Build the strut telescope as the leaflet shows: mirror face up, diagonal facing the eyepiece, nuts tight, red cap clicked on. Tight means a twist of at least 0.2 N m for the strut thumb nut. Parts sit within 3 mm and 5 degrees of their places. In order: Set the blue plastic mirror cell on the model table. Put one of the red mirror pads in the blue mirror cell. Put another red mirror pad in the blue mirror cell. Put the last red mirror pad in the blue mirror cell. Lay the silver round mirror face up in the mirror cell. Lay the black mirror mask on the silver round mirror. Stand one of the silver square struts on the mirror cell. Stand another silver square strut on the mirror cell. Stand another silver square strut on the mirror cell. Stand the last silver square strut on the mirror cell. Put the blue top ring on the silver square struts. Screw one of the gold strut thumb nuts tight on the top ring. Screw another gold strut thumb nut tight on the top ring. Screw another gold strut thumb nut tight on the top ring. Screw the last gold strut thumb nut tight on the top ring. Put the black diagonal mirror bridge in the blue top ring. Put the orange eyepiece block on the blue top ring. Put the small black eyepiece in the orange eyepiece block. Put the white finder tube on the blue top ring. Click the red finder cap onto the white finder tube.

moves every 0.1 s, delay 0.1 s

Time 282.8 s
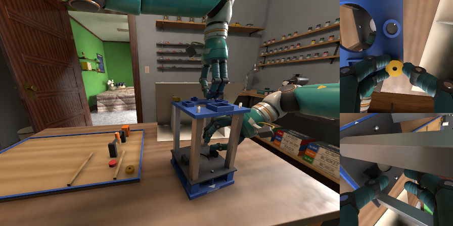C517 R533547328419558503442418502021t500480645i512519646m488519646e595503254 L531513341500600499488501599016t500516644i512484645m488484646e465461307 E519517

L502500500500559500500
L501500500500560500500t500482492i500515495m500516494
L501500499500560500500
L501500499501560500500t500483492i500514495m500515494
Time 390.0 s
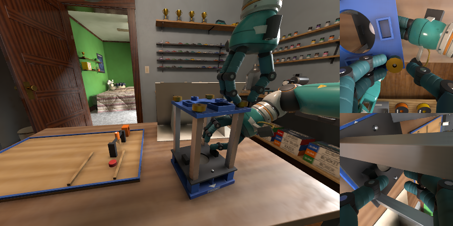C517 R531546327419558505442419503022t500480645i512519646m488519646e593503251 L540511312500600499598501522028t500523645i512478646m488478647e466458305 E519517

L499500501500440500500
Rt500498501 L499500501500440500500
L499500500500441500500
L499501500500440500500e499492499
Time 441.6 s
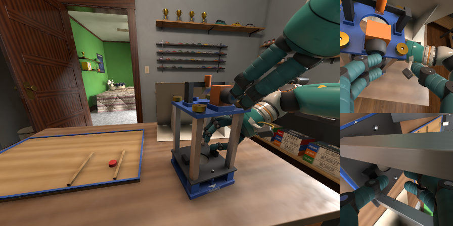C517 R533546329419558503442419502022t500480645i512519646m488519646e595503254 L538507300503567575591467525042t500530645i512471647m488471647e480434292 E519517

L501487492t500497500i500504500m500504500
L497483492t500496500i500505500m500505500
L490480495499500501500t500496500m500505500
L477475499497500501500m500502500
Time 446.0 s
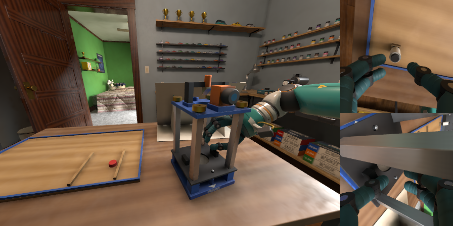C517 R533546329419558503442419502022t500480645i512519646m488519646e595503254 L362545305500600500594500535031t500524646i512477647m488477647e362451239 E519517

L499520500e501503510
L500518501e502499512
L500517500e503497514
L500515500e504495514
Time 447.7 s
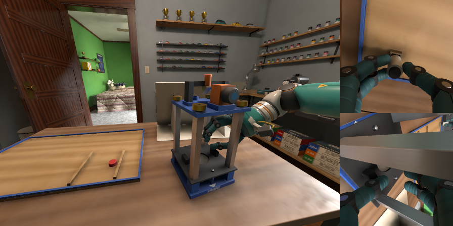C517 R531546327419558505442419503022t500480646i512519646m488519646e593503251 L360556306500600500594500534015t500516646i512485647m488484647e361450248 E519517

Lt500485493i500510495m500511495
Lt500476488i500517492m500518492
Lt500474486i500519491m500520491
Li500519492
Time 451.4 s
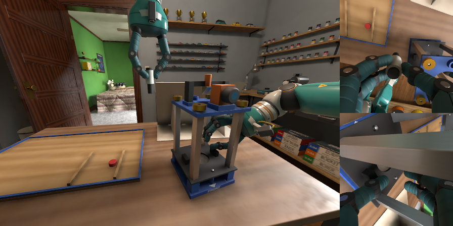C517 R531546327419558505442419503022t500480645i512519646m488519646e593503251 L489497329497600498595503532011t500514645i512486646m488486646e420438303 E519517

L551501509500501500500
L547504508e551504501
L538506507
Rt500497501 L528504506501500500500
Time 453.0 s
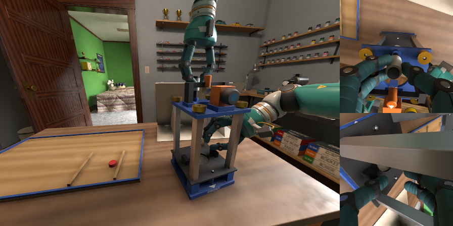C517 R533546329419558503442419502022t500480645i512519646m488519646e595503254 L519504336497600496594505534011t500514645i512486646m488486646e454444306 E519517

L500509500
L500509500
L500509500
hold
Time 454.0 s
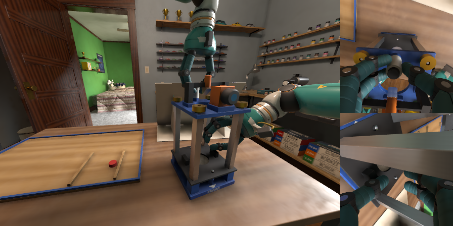C517 R533547329419558503442419502022t500480646i512519646m488519646e595503254 L519509336497600496594504534014t500515645i512485646m488484647e454446307 E519517

Lt500504500i500496500m500496500
Lt500505500i500495500m500496500
hold
Rt500497501 Li500498500
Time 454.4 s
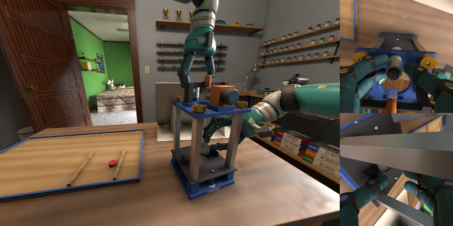C517 R533546329419558503442419502022t500480646i512519646m488519646e595503254 L519509336497600496594505534023t500520645i512480646m488480647e454447307 E519517

hold
L500499500
L500493501
L499486500t500504500i500497500m500497500
L497482500500499500500
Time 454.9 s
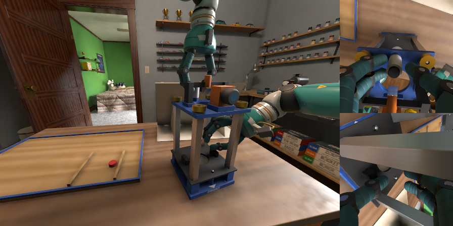C517 R533546329419558503442419502022t500480646i512519646m488519646e595503254 L519507336497600496594505533025t500521645i512479646m488479647e454446307 E519517

L493481500500498500500
Rt500497500 L484477499500495500500
L474476497501491500500
L465492496501487500500
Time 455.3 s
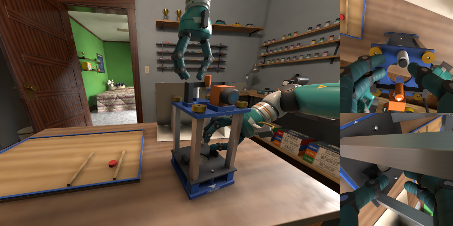C517 R533546329419558503442419502022t500480645i512519646m488519646e595503254 L514497335497600496592504539032t500525645i512476646m488477647e450442306 E519517

L461512495500484500500
L461529496500482501500e459503500
L463537496501481500500
L464540496501482500500
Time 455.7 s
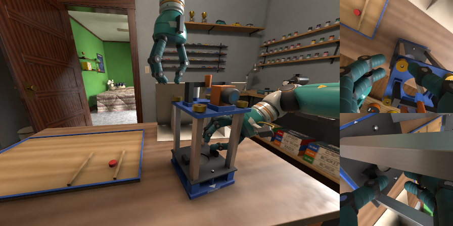C517 R531546327419558505442419503022t500480645i512519646m488519646e593503251 L497504332497600497581504559032t500525645i512476646m488476647e431439305 E519517

L464539497501482500500
L464540496500482500500
Rt500498501 L464540496500482500500
L464540496501482500500
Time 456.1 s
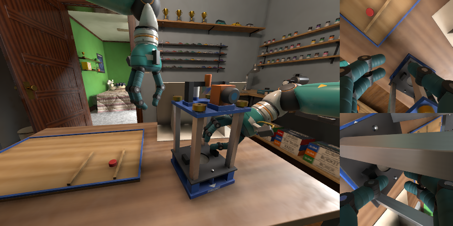C517 R531546327419558505442419503022t500480645i512519646m488519646e593503251 L479523330498600498559503581032t500525645i512476646m488476647e413446304 E519517

Rt500498502 L464540496501482499500
L464540496500482499500e475511492
L464540496500483500500
L467538497501485500500
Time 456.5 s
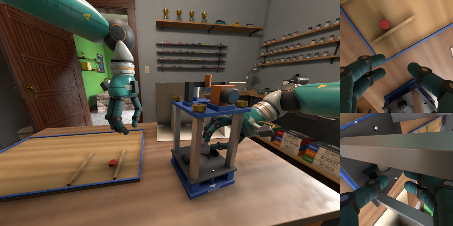C517 R531546327419558505442419503022t500480646i512519646m488519646e593503251 L465538328499600498538502592032t500525645i512476646m488476647e404450302 E519517

Rt500498500 L469536497501486500500
L475528497501489499500
L481521498500492499500
L489512499500496500500
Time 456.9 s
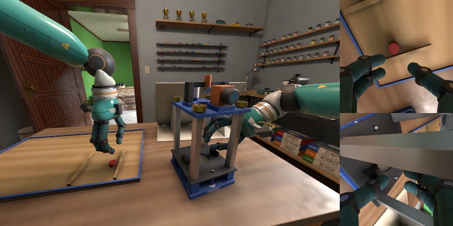C517 R533546329419558503442419502022t500480646i512519646m488519646e595503254 L455552327500600499518501598032t500525645i512476646m488476647e398456298 E519517

hold
hold
hold
L499509500
L498519499
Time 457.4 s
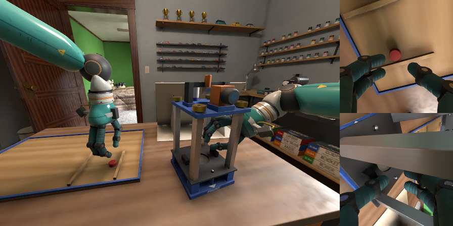C517 R533546329419558503442419502022t500480646i512519646m488519646e595503254 L453554327500600499516501599032t500525645i512476646m488476647e396457297 E519517

Rt500497500 L499521499
L500518500
L500517501
L500516500e506505504
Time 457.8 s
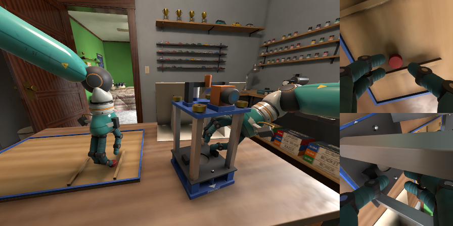C517 R533546329419558503442419502022t500480645i512519646m488519646e595503254 L452562327500600499516501599032t500525645i512476646m488476647e398461299 E519517

Rt500497501 L500510500
hold
hold
Lt500497500i500503500m500504500
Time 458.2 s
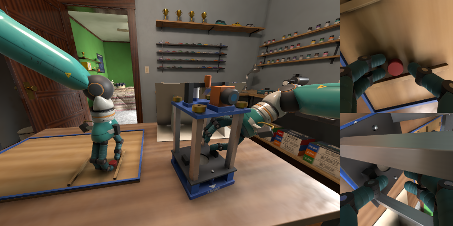C517 R533546329419558503442419502022t500480645i512519646m488519646e595503254 L452567327500600499516501599032t500525645i512476646m488477646e399463300 E519517

Lt500496500i500504500
Lm500504500
Lt500496500i500504500m500504500
Lt500496500i500504500m500504500
Lt500496500i500504500m500504500
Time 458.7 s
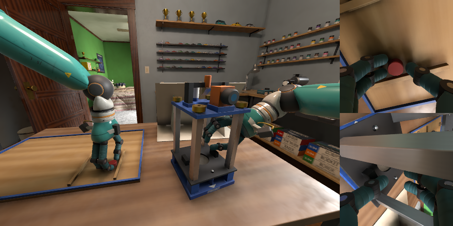C517 R533547329419558503442419502022t500480645i512519646m488519646e595503254 L452566327500600499516501599025t500522645i512480646m488480646e399463300 E519517

Lt500496500i500504500m500504500
Lt500496500i500504500m500504500
Rt500498502 Lt500501500i500504500m500499500
Lt500501500i500504500m500499500
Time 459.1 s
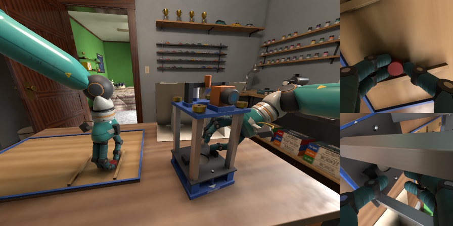C517 R533547329419558503442419502022t500480645i512519646m488519646e595503254 L452566327500600499516501599018t500518645i512485646m488482647e399463300 E519517

Lt500495498i500502499m500504499
Lt500484494i500509496m500512496
Lt500475489i500516493m500519493
Rt500497500 Lt500475488i500518492m500520492
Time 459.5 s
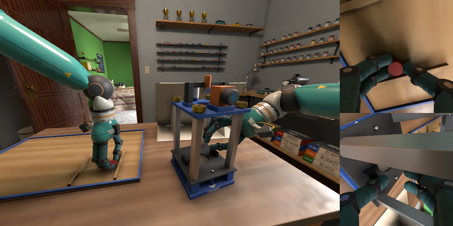C517 R533547329419558503442419502021t500481646i512519646m488519646e595503254 L452567327500600499516501599015t500517645i512486646m488483646e399463300 E519517

Li500518492m500521492
Lm500521491
hold
hold
L500493500
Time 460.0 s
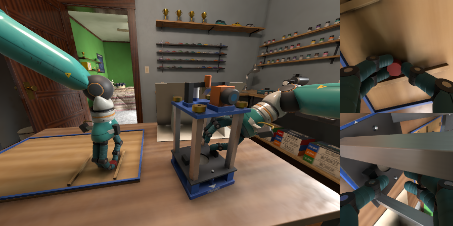C517 R533546329419558503442419502022t500480646i512519646m488519646e595503254 L452567327500600499516501599013t500515644i512487646m488483646e399463300 E519517

L502486501
Rt500497501 L507480501
L512477501
L521470503
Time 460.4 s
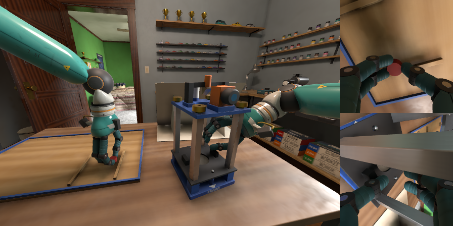C517 R533546329419558503442419502022t500480645i512519646m488519646e595503254 L454561327500600499516501599013t500515644i512487646m488483646e399460299 E519517

L529464503
L531459503
L529456503
Rt500497500 L527454503e517480503
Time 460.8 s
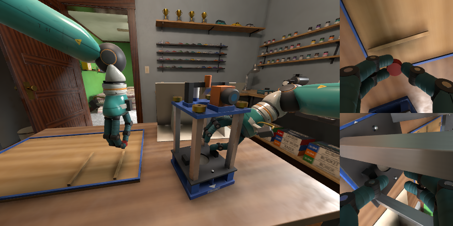C517 R533546329419558503442419502022t500480646i512519646m488519646e595503254 L464546328500600500516500599013t500515644i512487646m488483646e403454301 E519517

L527454503e519479503
L527454504e518481502
L527454504e519483502
Rt500497501 L527453503500501500500e521482501
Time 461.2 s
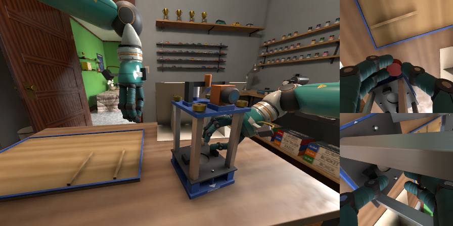C517 R531546327419558505442419503022t500480645i512519646m488519646e593503251 L475525329500600499518501598013t500515644i512487646m488483646e409445302 E519517

L527455503
L529455504
L531460503
L538470504
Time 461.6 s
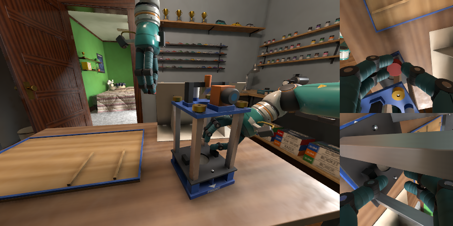C517 R533546329419558503442419502023t500479645i512519646m488519646e595503254 L488506332500600500517500598013t500515644i512487646m488483646e420438302 E519517

Rt500498501 L546482506
L548495506
L545504505
Rt500498501 L536506504500501500500
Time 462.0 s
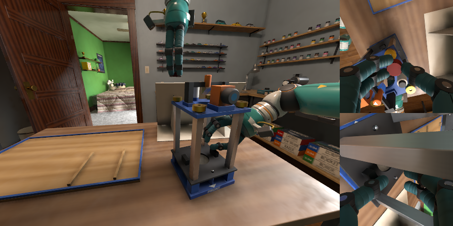C517 R531546327419558505442419503022t500480645i512519646m488519646e593503251 L506497333500600499519501598013t500515644i512487646m488483646e437436304 E519517

L527505503
L515502502
hold
hold
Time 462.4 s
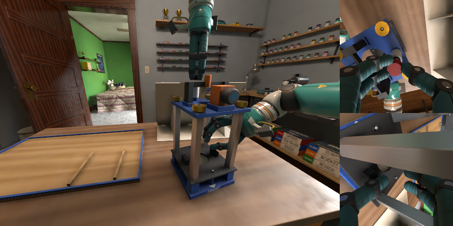C517 R531546327419558505442419503022t500480645i512519646m488519646e593503251 L518499334499600499520501598013t500515644i512487646m488483646e450439304 E519517

hold
hold
L499504501
L498507501
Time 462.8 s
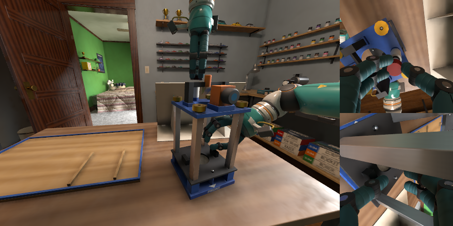C517 R531546327419558505442419503022t500480646i512519646m488519646e593503251 L518498334500600499520501598013t500515644i512487646m488483646e449439304 E519517

L498507501
L499506501
L500506501
L500505500
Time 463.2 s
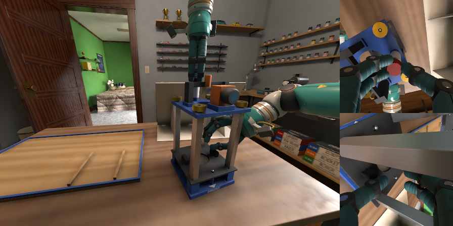C517 R531546327419558505442419503022t500480646i512519646m488519646e593503251 L517501335500600499520501598013t500515644i512487646m488483646e449440305 E519517

L500503500
hold
hold
L500503500
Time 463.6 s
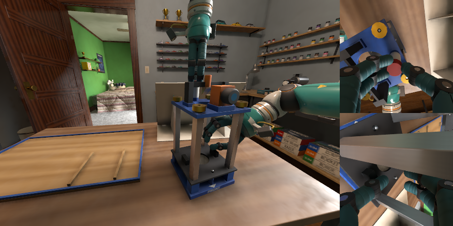C517 R533546329419558503442419502022t500480646i512519646m488519646e595503254 L518503336500600499518501598013t500515644i512487646m488483646e450441306 E519517

L500505500e500498499
L500507500
L500508500
L500508500
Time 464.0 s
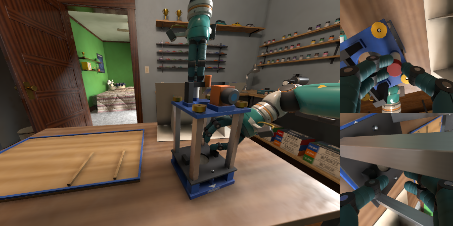C517 R533546329419558503442419502022t500480646i512519646m488519646e595503254 L518503336500600500518500598012t500515644i512488645m488483646e451440305 E519517

hold
L500504500
L500500500
L500496500
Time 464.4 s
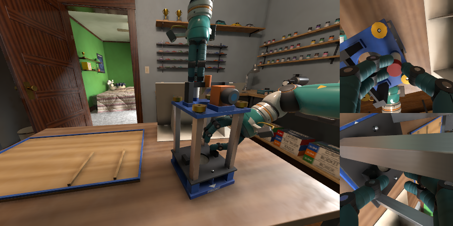C517 R533547329419558503442419502021t500481645i512519646m488519646e595503254 L518503336500600499518501598012t500515644i512488645m488483646e451440306 E519517

L500494500
L500494501
hold
hold
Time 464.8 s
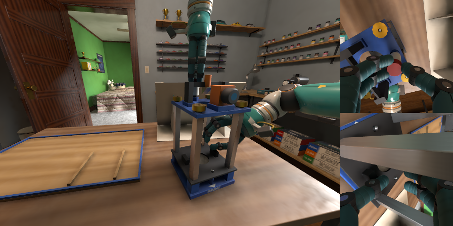C517 R531546327419558505442419503022t500480646i512519646m488519646e593503251 L517501335500600499520501598012t500515644i512488645m488483646e449439305 E519517

hold
L500502500
Rt500497500 L500504500
L500505500
L500504500
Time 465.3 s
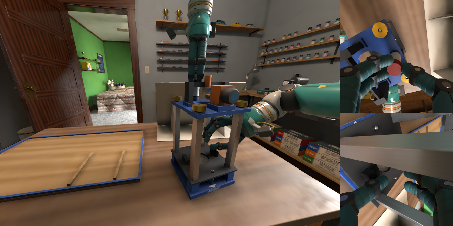C517 R531546327419558505442419503022t500480645i512519646m488519646e593503251 L517502335500600499520501598012t500515644i512488645m488483646e449439305 E519517

L500503500
Rt500498501 Lt500483493i500513495m500517494
Lt500494498i500504499m500506499
Lt500501500i500499500m500499500
